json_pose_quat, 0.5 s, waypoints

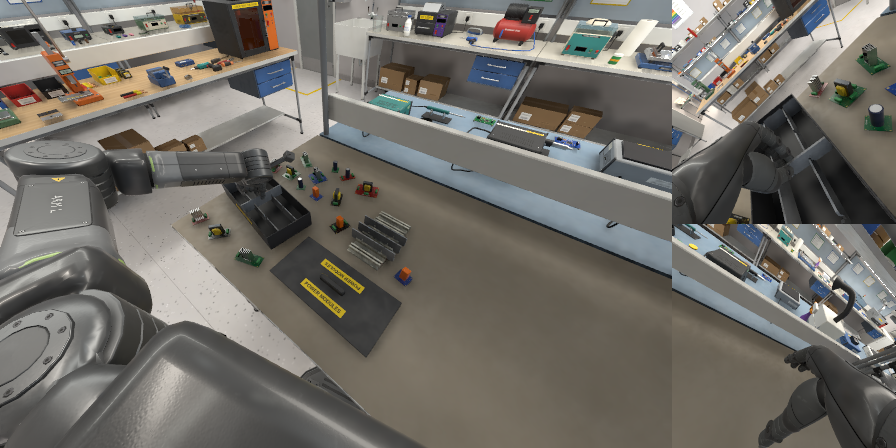R 381 -417 1176, 0 0 -100, 88 -48 0, 96, tips 15 -12 123, 21 106 124, 4 106 125, -13 107 122, -28 104 102. L 484 490 911, 5 6 -100, -47 -88 -7, 0, tips 14 -40 124, 23 -53 125, 7 -52 126, -10 -43 56, -22 -42 51. Base. Head 23 49. Camera 69 31 1424, 59 26 -76, 40 -92 -1
{"right": {"position": [0.381, -0.417, 1.176], "rotation": [0.000, 0.859, 0.512, 0.003], "gripper": 0.096, "thumb": [0.015, -0.012, 0.123], "index": [0.021, 0.106, 0.124], "middle": [0.004, 0.106, 0.125], "ring": [-0.013, 0.107, 0.122], "little": [-0.028, 0.104, 0.102]}, "left": {"position": [0.484, 0.490, 0.911], "rotation": [0.034, -0.970, 0.242, -0.018], "gripper": 0.000, "thumb": [0.014, -0.040, 0.124], "index": [0.023, -0.053, 0.125], "middle": [0.007, -0.052, 0.126], "ring": [-0.010, -0.043, 0.056], "little": [-0.022, -0.042, 0.051]}, "base": [0.000, 0.000, 0.000], "head": [0.410, 0.855]}

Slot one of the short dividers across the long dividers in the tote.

{"right": {"position": [0.381, -0.417, 1.175], "rotation": [-0.001, 0.859, 0.512, 0.002]}, "left": {"position": [0.484, 0.491, 0.892], "gripper": 0.002, "thumb": [0.015, -0.038, 0.125], "index": [0.023, -0.056, 0.125], "middle": [0.007, -0.055, 0.126], "little": [-0.021, -0.041, 0.052]}}
